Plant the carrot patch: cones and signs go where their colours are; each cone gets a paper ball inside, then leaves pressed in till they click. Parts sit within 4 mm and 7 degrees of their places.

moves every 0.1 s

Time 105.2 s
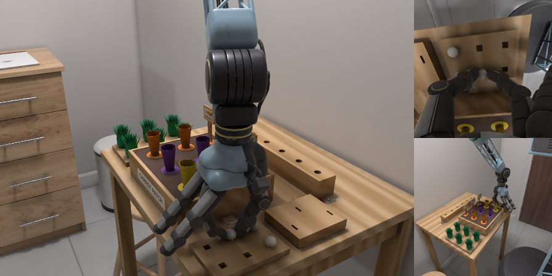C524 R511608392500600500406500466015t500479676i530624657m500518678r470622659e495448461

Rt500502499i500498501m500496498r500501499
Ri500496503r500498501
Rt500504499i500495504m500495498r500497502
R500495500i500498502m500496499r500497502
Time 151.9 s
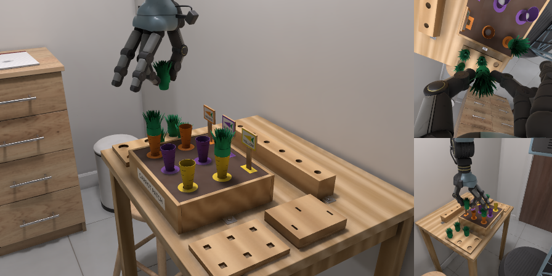C524 R476558473500600501435500424028t500473676i530613666m500524677r470613666e423388467

R530480458499513500500e525482489
R531488456500512500500e530489492
R531497455500512500500
R530510457499512500500
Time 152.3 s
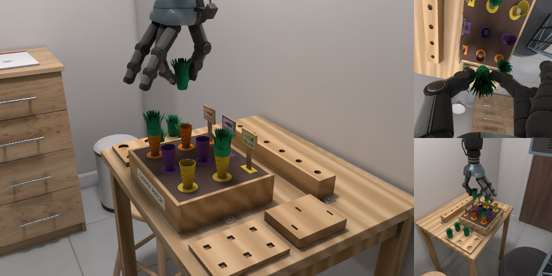C524 R489555455500600501423501436028t500473676i530613666m500524677r470613666e435383464

R528523461499511500500e539523508
R523534467499510500500e535536514
R517541476500509500500e528543517
R510538485500507500500
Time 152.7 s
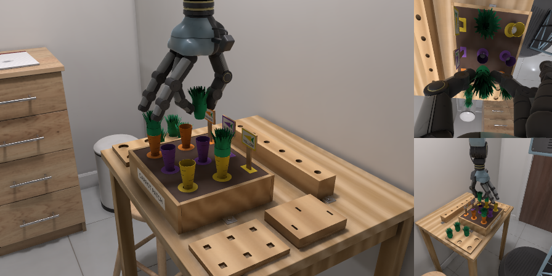C524 R497569443500600500415500448027t500473676i530613666m500524677r470613666e449395468

R505529492500504499500
R502517496500502499500
hold
hold
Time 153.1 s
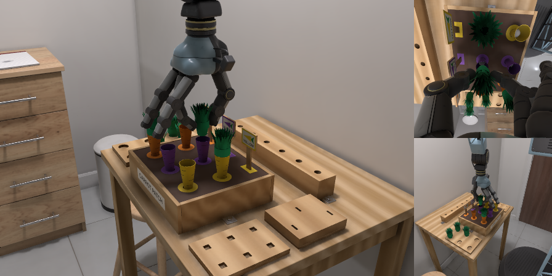C524 R498575442500600500413500450027t500473676i530613666m500524677r470613666e452404471

hold
R500500500
R500502500
R500509501
R500516501
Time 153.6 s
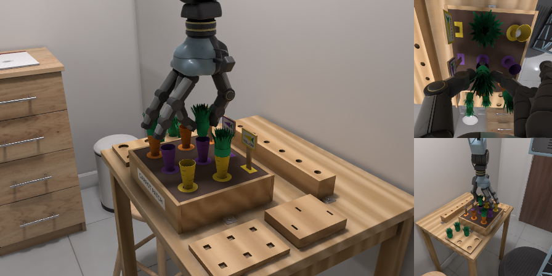C524 R498576442500600500413500450027t500473676i530613666m500524677r470613666e452405472

R500517500
R500514500m500498500
R500508500t500501500m500499500
Rt500499500m500501500
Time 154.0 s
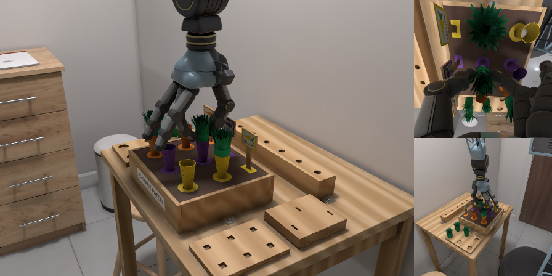C524 R498582442500600500413500450027t500474676i530613666m500524678r470613666e453411474

R500501500
Rt500498500m500501500
Rt500498500m500502500
Rt500496500m500504500
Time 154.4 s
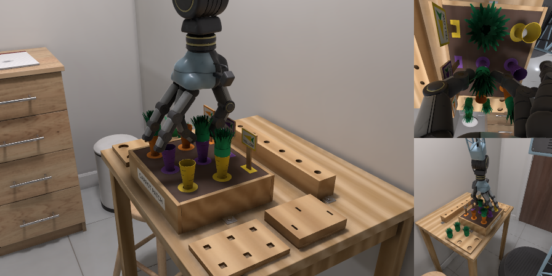C524 R498582442500600500413500450031t500472676i530613666m500525678r470613666e453412474

Rt500494500i500504497m500506500r500504497
Ri500508494m500506500r500507494
Rt500496500i500509493r500509493
Ri500508494r500508494
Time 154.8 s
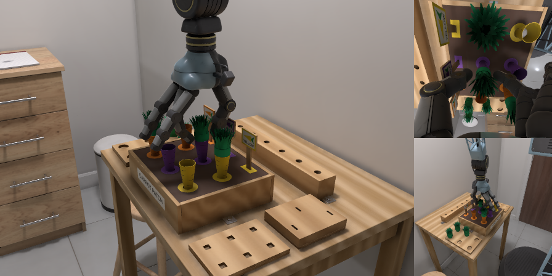C524 R498582442500600500413500450042t500466676i530620661m500532678r470620660e453412474

R500497500t500497500i500505496m500503500r500505496
R500493500t500497500m500503500r500502498
R500490500t500496500i500501499m500504500
R500491499t500495500m500505500r500504497
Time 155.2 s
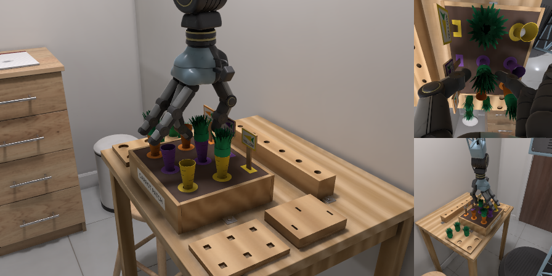C524 R498580442500600500413500450049t500463676i530623659m500535678r470621661e453409473

R500492499t500497500i500502498m500503500
R500492500t500495500m500505500r500504496
R500491500t500497500m500502500r500501499
R500491500t500494500m500505500
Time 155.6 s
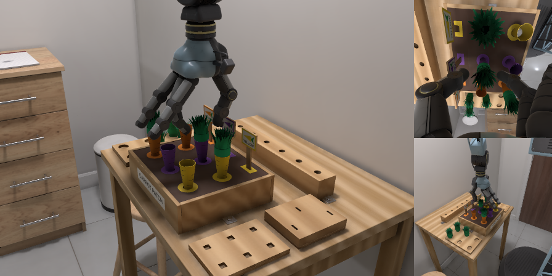C524 R498576442501600500413500450057t500459676i530623659m500539678r470625657e453406472

R500486500t500497500m500502500e498486495
R500477501t500495500m500505500e496477491
R496473511t500499500m500501500e491470489
R490477529500502500500e485471490
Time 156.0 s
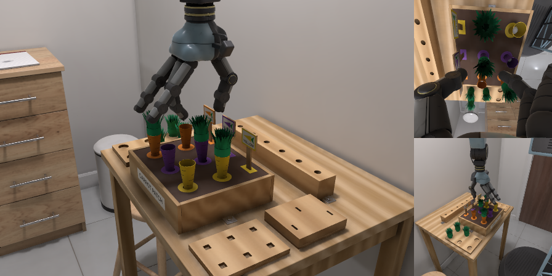C524 R497568445500600500413500450064t500455676i530623659m500542678r470625657e451397469

R484487547500503500500e478481495
R481498555500504500500e474495502
R480507556500504500500e470508509
R481511555500504500500e467517513
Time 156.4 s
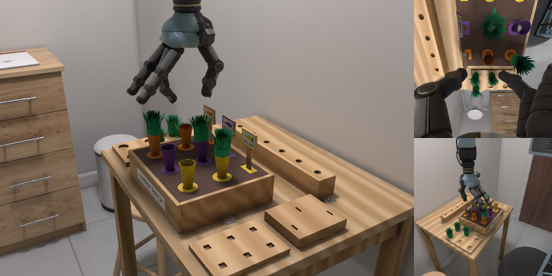C524 R490567466500600500411500455063t500456676i530623659m500542678r470625657e441394469

R482515554500504500500e467523514
R482518554500505500500e468527514
R482522552501505500500e471531514
R482525551501505500500
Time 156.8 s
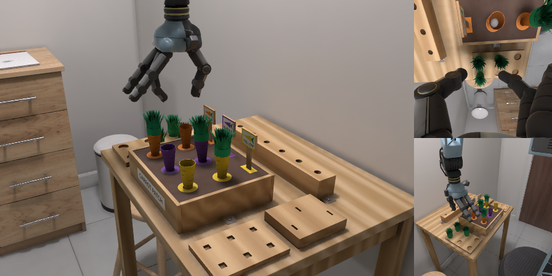C524 R483575488500600500408500461063t500456676i530623659m500542678r470624657e427404475

R484529547501504500500
R486532543501503500500
R489532533501503500500
R493527520
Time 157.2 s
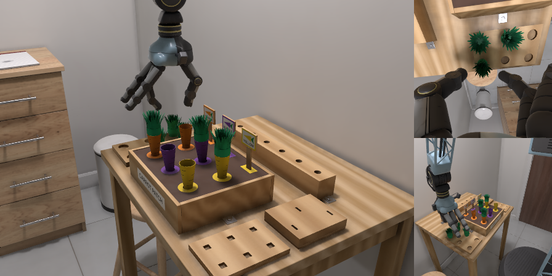C524 R477587504500600499406500465063t500456676i530623659m500542678r470624657e419420480

R497517510
R499507503
hold
hold
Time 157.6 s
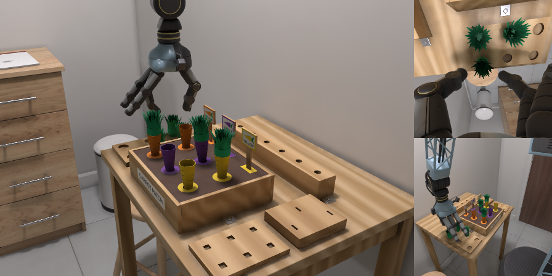C524 R477591505500600500406500466063t500456676i530623659m500542678r470624657e419425480

hold
hold
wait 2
R501500499
hold
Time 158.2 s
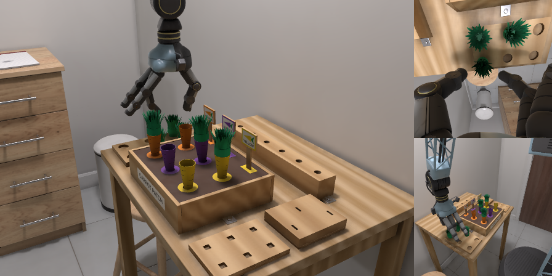C524 R477591505500600500406500466063t500456676i530623659m500542678r470624657e419424480

hold
hold
R500510499
R500520499t500501500i500502498m500499500
R500523499t500503500i500501499m500496500r500498502
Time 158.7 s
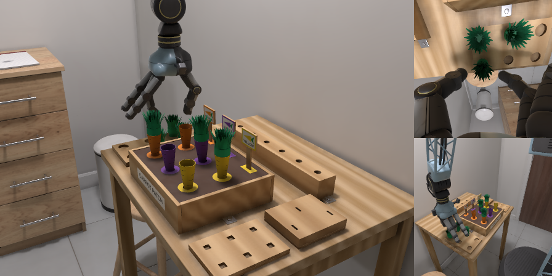C524 R477594505500600500406500466063t500456676i530623659m500542678r470624657e420428481

R500517501t500501500i500502498m500499500r500500499
R499511499r500500499
R500507499t500503500i500501499m500496500r500498502
R500506500t500501500i500503497m500499500r500502499
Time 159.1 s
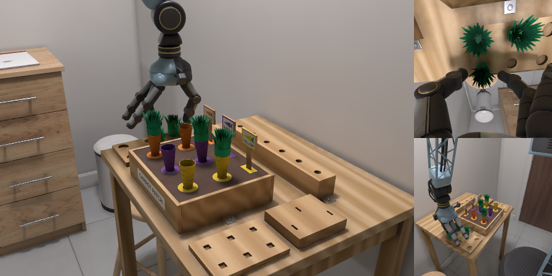C524 R477600505500600500406500465060t500457676i530622660m500540678r470624657e421432482

R501506500t500505500m500495500
R500505500t500505500m500496500
R500505499t500505500m500495500
R500505499t500505500m500495500
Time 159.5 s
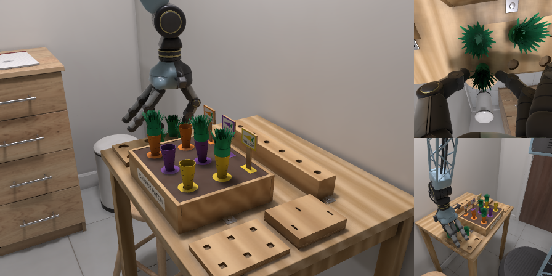C524 R477602505500600500406500465050t500462676i530621660m500535678r470625657e422434482

R500505500t500502500i500503497m500497500r500499501
R500506500t500503499i500501499m500496499r500496503
R500506500t500503500i500504497m500498500r500499500
R500505500t500505500m500496500r500501499
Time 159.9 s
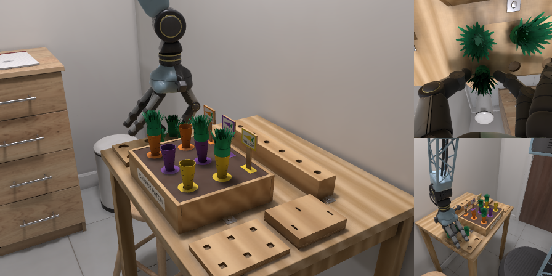C524 R477605505500600500406500466043t500465676i530620661m500531677r470622659e423436482

R500503500m500496501
Rt500505500
Rt500505500m500496500
Rt500505500m500495500
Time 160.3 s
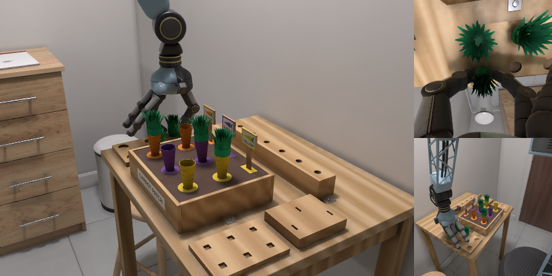C524 R477606505500600500406500465034t500470676i530624657m500527678r470625657e423437482

Rt500505500m500495500
Rt500505500m500495500
Rt500501500i500499500m500497499r500499501
Rt500501499i500495504m500496498r500496504
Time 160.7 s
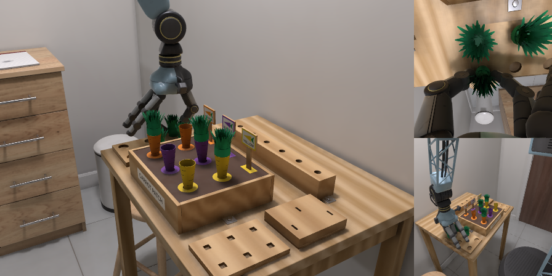C524 R477605505500600500406500466028t500473676i530624657m500525679r470625657e423437482

R500494500500501500500i500493506r500495505
R500484500t500503499i500495504m500495499
R500470498500501500500i500494504r500496503
R501457494500502500500i500495504
